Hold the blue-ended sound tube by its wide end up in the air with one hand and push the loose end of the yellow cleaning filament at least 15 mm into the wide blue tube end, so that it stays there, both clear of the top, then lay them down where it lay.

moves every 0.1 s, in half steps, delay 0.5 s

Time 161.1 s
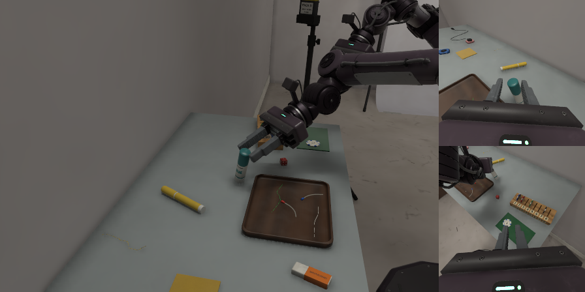C526 R575576502444574464446500584014e668543575 L510594423420546462457501590040e603537388

L429522432502520496500
L426526438502520498500
L423526445500520498500
L423528447500520496500e475542513
L426532454502518496500e465542528
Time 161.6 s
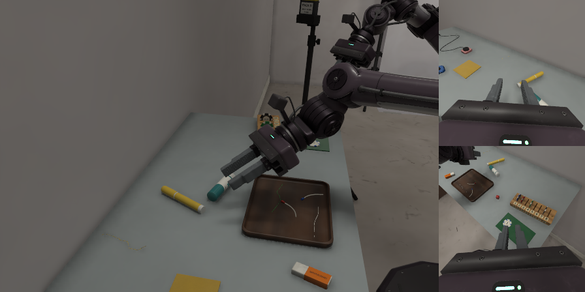C526 R575576501444574464446500584014e668543575 L498595398417551477474501597040e609549359

L434536468502512498500
L446532484
L465524496
L480514504
L495504505
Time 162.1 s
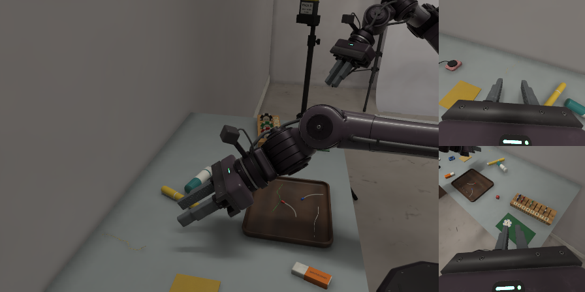C526 R575576501444574464446500584014e668543575 L475604379416555494493500600040e605559360

hold
hold
hold
hold
L502498502
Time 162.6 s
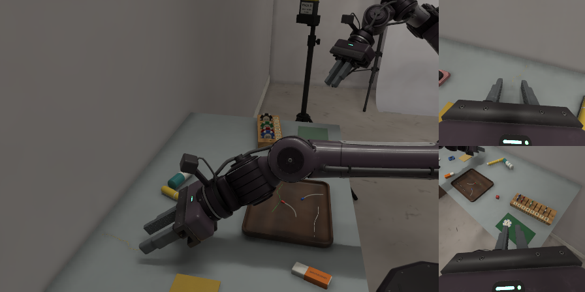C526 R574576501444574464446500584014e669543575 L465610377416555496496500600040e599564368

hold
hold
hold
hold
hold
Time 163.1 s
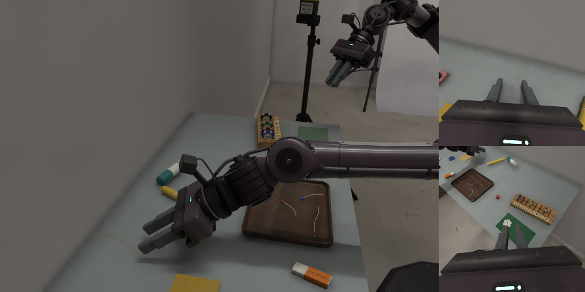C526 R575576501444574464446500584014e668543575 L465610377416555496496500600040e599564368

hold
hold
hold
hold
hold
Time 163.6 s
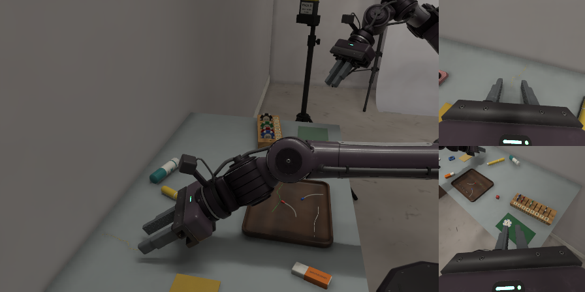C526 R575576501444574464446500584014e668543575 L465610377416555496496500600040e599564368

L492496499500502500496
L482496500500504500500
L478498501500504500500
L478500499500504500500
L482506500500504502496
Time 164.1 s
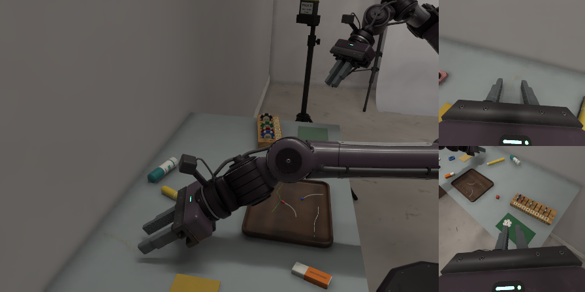C526 R575576501444574464446500584014e668543575 L465610377416555496496500600040e599564368

L490512501500504502496
L500512500500502500496
L504508500500502500496
L504504502500502500496
L504500502498500500496
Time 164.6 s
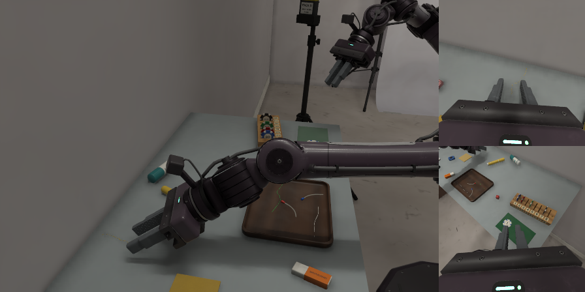C526 R574576501444574464446500584014e668543575 L459611377416554500500500600034e594568378

L506498501498500500496
L506498501500500502496
L506496499500500502496
L506496501500500500496
L506498501500500500496
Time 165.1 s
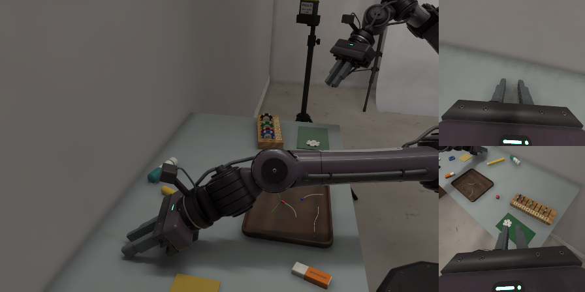C526 R575576501444574464446500584014e669543575 L458614376416555501501500600024e593571381

L504498502500500500497
hold
hold
hold
hold
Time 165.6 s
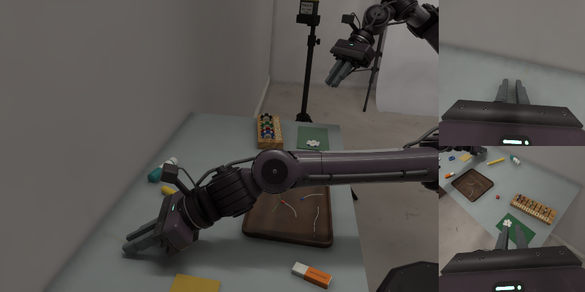C526 R575576501444574464446500584014e669543575 L458614377416554501501500600014e593571379

L508498501
L508496503
L508496503
hold
hold
hold
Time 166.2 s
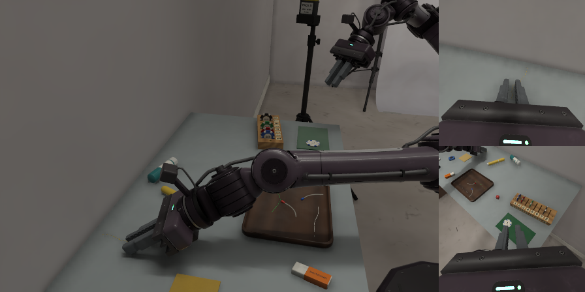C526 R575576501444574464446500584014e668543575 L458614377416554501501500600013e593570379

L506482501
L512464503500498500500
L532450512503494494500
L555448522507490487500
L574464531510482479500
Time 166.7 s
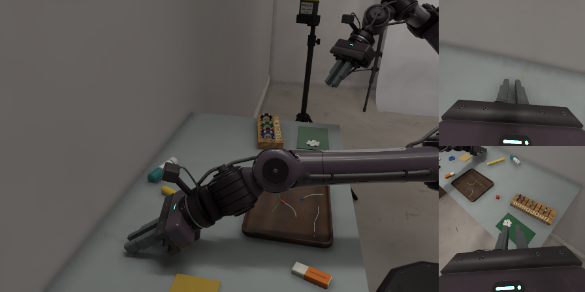C526 R575576501444574464446500584014e668543575 L459613377416554501501500600013e594570378

L583484536513476470500
L585492540514474468500
L586494542514474468500
L588494542514474466500
L587494540514474466500e495472541
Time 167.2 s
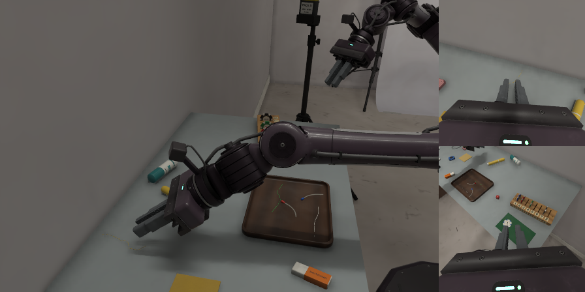C526 R575576501444574464446500584014e668543575 L467603380420560498495497600013e598559371

L588496542514474466500e495472543
L588496542514474466500e497470545
L588496542514472466500e502466548
L588496542514472466500e504470548
L586502544514474468500e503468546
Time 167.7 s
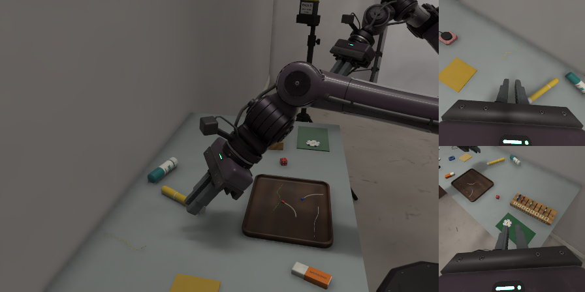C526 R574576501444574464446500584014e668543575 L490601391442581491469489595013e600550375

L584510546514474466500e508466549
L582514547514472466500e506472550
L576518549512474468500e505482540
L568524544509482477500e508486515
L554530534507490487500e509488495
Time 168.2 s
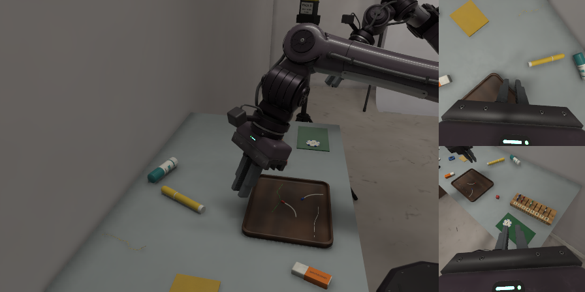C526 R575576501444574464446500584014e668543575 L515601404475596492442491581013e602541384

L534530518503494494500e503500490
L515526506e495508495
L504516502
L502504500502500500500
L502498500
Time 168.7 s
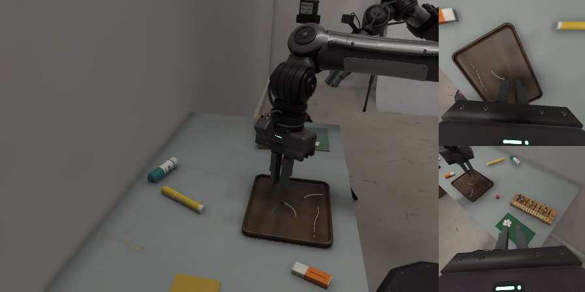C526 R575576502444574464446500584014e668543575 L532606415498600499427499568013e605534388

hold
hold
hold
hold
hold
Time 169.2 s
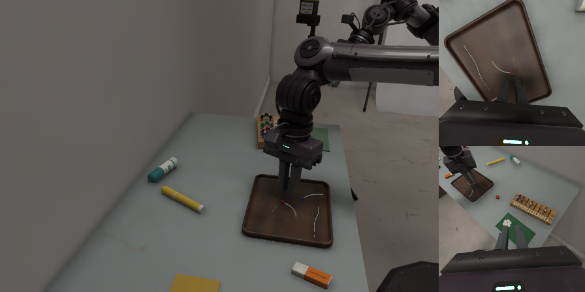C526 R574576501444574464446500584014e668543575 L535611417500600500425500566013e605535386

L500500498
hold
L500500498
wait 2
L499500494500502500497
L497502488500504500500
L492502487500504500500
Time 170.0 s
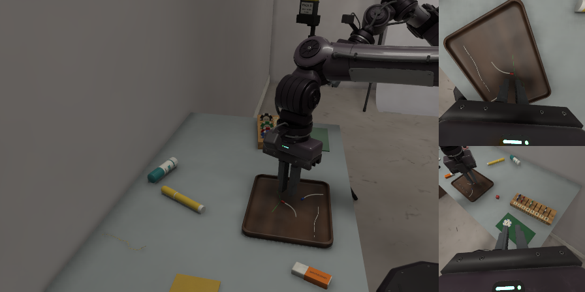C526 R575576501444574464446500584014e668543575 L535611416500600500425500566013e605535386

L492502487500504500500
L495506489500504500500
L497510490500504500497
L497510494
L500508498500502502497
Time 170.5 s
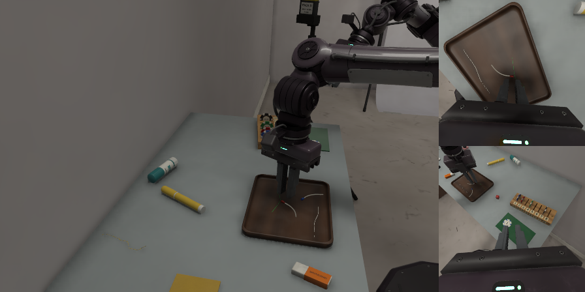C526 R575576501444574464446500584014e668543575 L533611414500600500427500568013e604536387

L502504500
L504502500500500500500
hold
hold
hold
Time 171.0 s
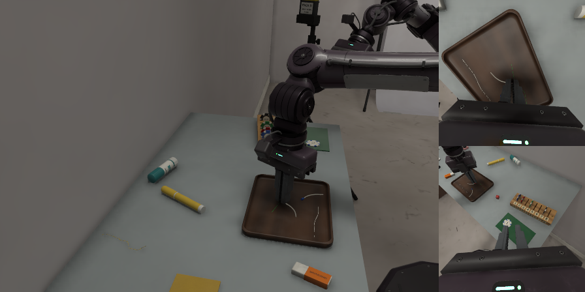C526 R575576501444574464446500584014e668543575 L532614413500600500429500570000e603537386

hold
L504502502
L506502503
L509502505
L509502505
L507502505
L507502505
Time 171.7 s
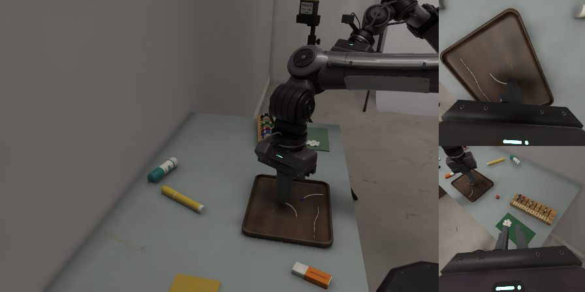C526 R575576501444574464446500584014e668543575 L532614413500600500429500570000e603537386

L507502505
L506502503
L506502503
hold
hold
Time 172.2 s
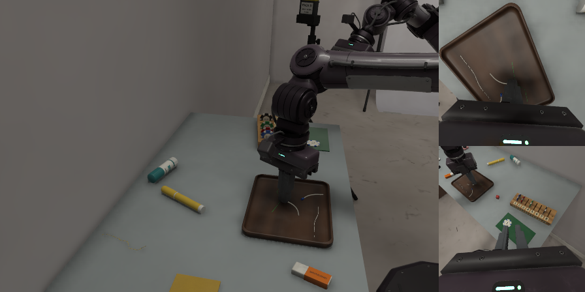C526 R575576501444574464446500584014e668543575 L534614414500600500429500570000e604537386

hold
L503502496
L503502494
L505502489
L505502487
L505502487
L505502487
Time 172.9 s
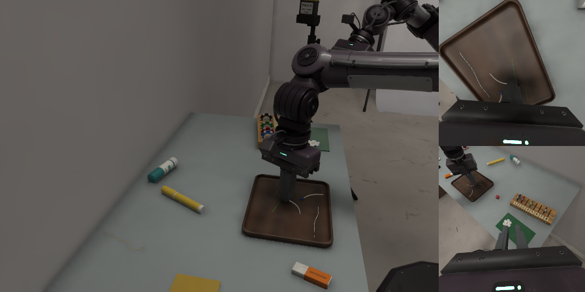C526 R575576501444574464446500584014e668543575 L534614415500600500429500570000e604536385

L505502487500506500500
L505502487500516500500
L505502487500530500500
L505502487498542500500
L505502487498548500500
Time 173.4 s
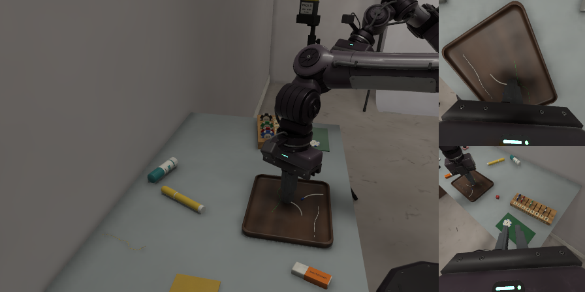C526 R575576501444574464446500584014e668543575 L535614413500600500429500570000e605536383

L505502487500548500500
L505502487500548500500
L503502488500548500500
L503502488500548500500
L503502490500548500500
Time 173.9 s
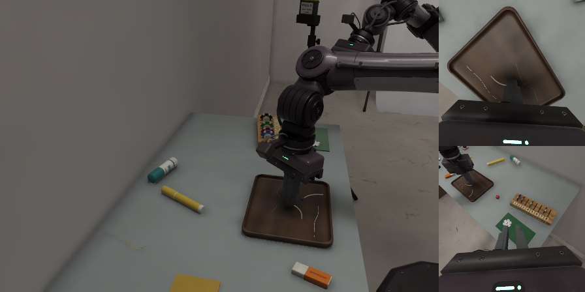C526 R575576501444574464446500584014e668543575 L535614410500600500450500586000e606535382

L503502488500548500500
L503502488500548500500
L503502488500546500500
L503502488500548500500
L503502488500548502500
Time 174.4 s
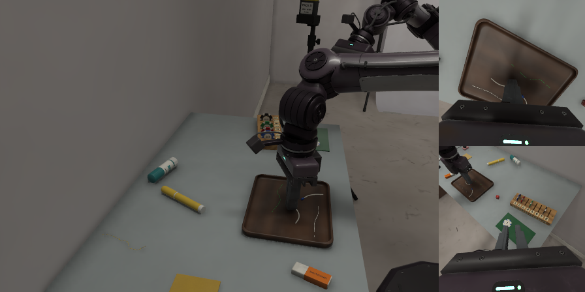C526 R575576501444574464446500584014e668543575 L536614407500600500494500600000e608533381

L503502488498548502500
L503502488498548500500
L501500488500546500500
L501502488500544500500
L501500490500542500500
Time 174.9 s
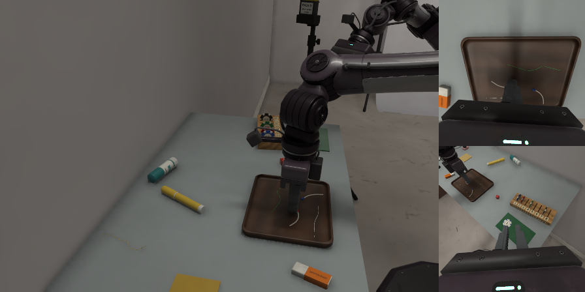C526 R575576501444574464446500584014e668543575 L536614404500600501539499592000e609533379

L501500492500536500500
L501500492500530500500
L502500496500516500500
hold
hold
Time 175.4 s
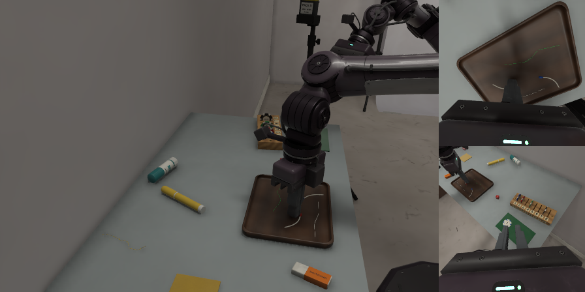C526 R575576501444574464446500584014e668543575 L536614401500600500575500566000e609533378

L502496500500500502516
L502494500
L502490500
L502488500
L502488500
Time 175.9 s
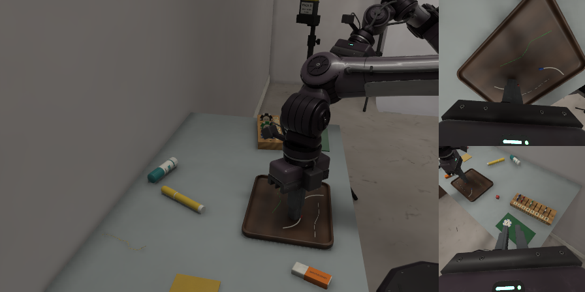C526 R575576501444574464446500584014e668543575 L536614400500600500585500552000e609534378

L502488500500498500500
L502488500499484508500
L500488498500466518500
L500488496501458524500
L500488496499454524500
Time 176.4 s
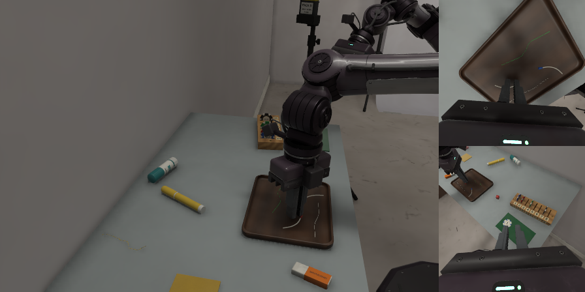C526 R575576501444574464446500584014e668543575 L536612400500600500585500552016e609533378

L500486498499452526500
L500488500499452526500
L502488500499452526500
L504488502499454524500
L504490503499454524500
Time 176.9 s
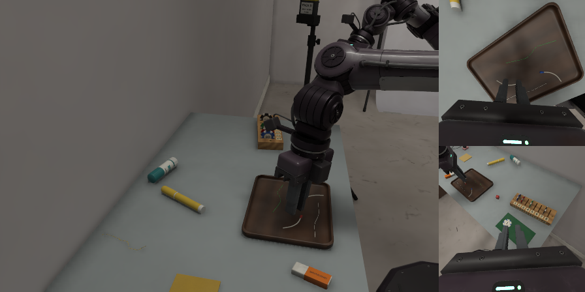C526 R575576501444574464446500584014e668543575 L536609399486599498568511572016e614533368

L506494503499452526500
L508496503499452526500
L509496505499452524500
L507498505499452524500
L507498505499452526500e488480550
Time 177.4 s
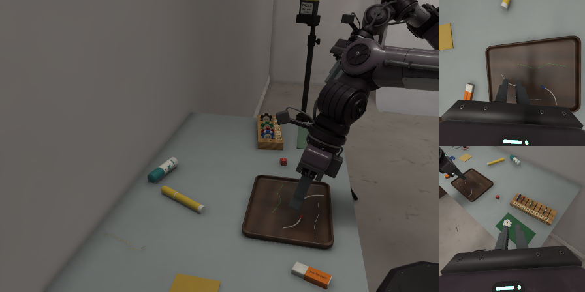C526 R575576501444574464446500584014e668543575 L536606399466593486525523594016e617533364

L509500505499452526500e494468567
L511498505499454526500e495466579
L510502503499452524500e492472586
L508504501499452524500e491482590
L506506501499452526500e488494586
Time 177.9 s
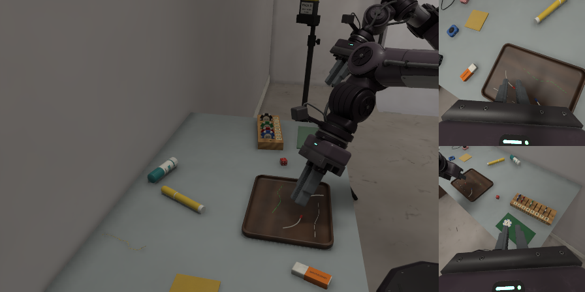C526 R575576501444574464446500584014e668543575 L537606401455583466475524594016e614530371

L506506499499452526500e483506579
L506506497501458522500
L506510499504468520500
L504510502504482514500
L504504500
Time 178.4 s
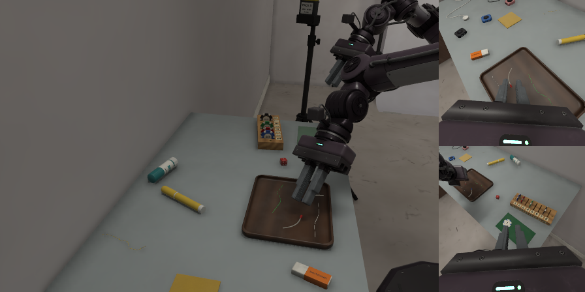C526 R575576501444574464446500584014e668543575 L539607402456571445431513571016e613524394

R502498498
hold
hold
hold
hold
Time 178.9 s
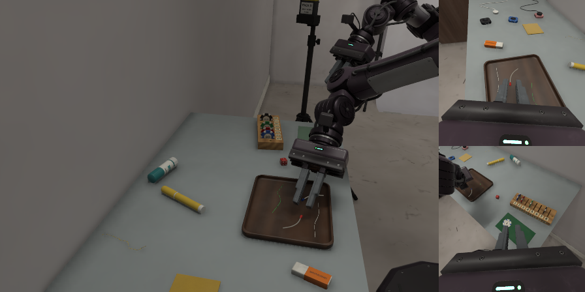C526 R575576501444574464446500584014e668543575 L540609402463565434412499548016e609527402

L499502492500500498497
L496506486500502498496
L496508484
L496510486500502500500
L499510492
L502510498
L502508500
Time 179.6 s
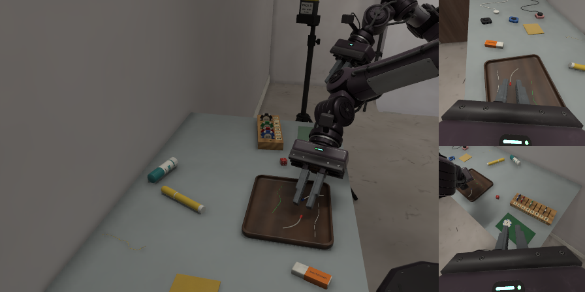C526 R575576501444574464446500584014e668542575 L540609401463565434412500548016e609527401

L502506500
hold
hold
hold
L502500498500500500497
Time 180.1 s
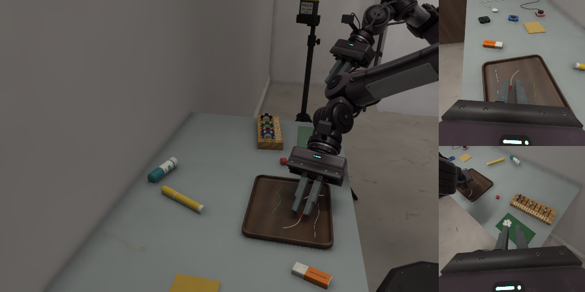C526 R574576501444574464446500584014e668542575 L539612399462565434413500549012e608528400

hold
hold
hold
L502498500500500500497
hold
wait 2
